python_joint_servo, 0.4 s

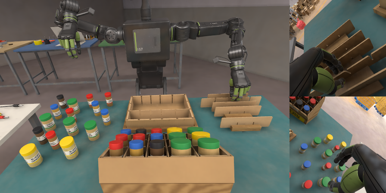R joints 13 109 17 126 100 -74 42, 364 -328 1119, 0 0 -100, 100 0 0, 44, tips 15 17 124, 23 76 126, 6 77 125, -10 40 66, -22 39 60. L joints 70 96 -87 117 65 -41 32, 399 436 862, 0 -1 -100, -100 0 0, 15, tips 15 -32 124, 24 -62 125, 6 -62 125, -10 -40 66, -21 -39 60. Torso joints 374. Base. Camera 1116 47 1317, -85 -7 -51, -4 100 -7
right.servo_j([0.230, 1.904, 0.299, 2.206, 1.743, -1.284, 0.729])
right.gripper.move(0.044)
right.move_thumb(0.015, 0.017, 0.124)
right.move_index(0.023, 0.076, 0.126)
right.move_middle(0.006, 0.077, 0.125)
right.move_ring(-0.010, 0.040, 0.066)
right.move_little(-0.022, 0.039, 0.060)
left.servo_j([1.220, 1.681, -1.512, 2.040, 1.140, -0.710, 0.561])
left.gripper.move(0.015)
left.move_thumb(0.015, -0.032, 0.124)
left.move_index(0.024, -0.062, 0.125)
left.move_middle(0.006, -0.062, 0.125)
left.move_ring(-0.010, -0.040, 0.066)
left.move_little(-0.021, -0.039, 0.060)
torso.move(0.374)
base.move(0.000, 0.000, 0.000)

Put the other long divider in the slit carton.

right.move_thumb(0.015, 0.018, 0.124)
right.move_ring(-0.010, 0.040, 0.065)
right.move_little(-0.021, 0.039, 0.060)
left.servo_j([1.205, 1.674, -1.527, 2.033, 1.110, -0.685, 0.583])
left.move_little(-0.021, -0.039, 0.059)
